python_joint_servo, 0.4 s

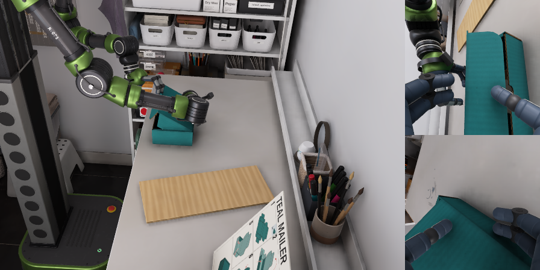R joints -2 23 55 74 -97 52, 580 -8 72, 11 64 -76, 48 -70 -53, 53, tips 0 -36 133, 12 35 134, -12 34 135. L joints -32 -18 118 10 -76 4, 434 -31 134, 73 -52 -45, -48 7 -87, 47, tips 0 33 129, 12 -31 131, -12 -31 131. Torso joints 826. Base. Camera 608 -1318 923, 0 81 -59, 100 3 5
right.servo_j([-0.038, 0.400, 0.960, 1.287, -1.700, 0.908])
right.gripper.move(0.053)
right.move_thumb(0.000, -0.036, 0.133)
right.move_index(0.012, 0.035, 0.134)
right.move_middle(-0.012, 0.034, 0.135)
left.servo_j([-0.561, -0.314, 2.053, 0.173, -1.329, 0.076])
left.gripper.move(0.047)
left.move_thumb(0.000, 0.033, 0.129)
left.move_index(0.012, -0.031, 0.131)
left.move_middle(-0.012, -0.031, 0.131)
torso.move(0.826)
base.move(0.000, 0.000, 0.000)

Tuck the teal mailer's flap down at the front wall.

right.servo_j([-0.038, 0.402, 0.955, 1.287, -1.700, 0.907])
right.move_middle(-0.012, 0.035, 0.135)
left.servo_j([-0.473, -0.162, 1.946, 0.264, -1.577, 0.067])
left.gripper.move(0.022)
left.move_thumb(0.000, 0.018, 0.124)
left.move_index(0.012, -0.020, 0.127)
left.move_middle(-0.012, -0.020, 0.127)
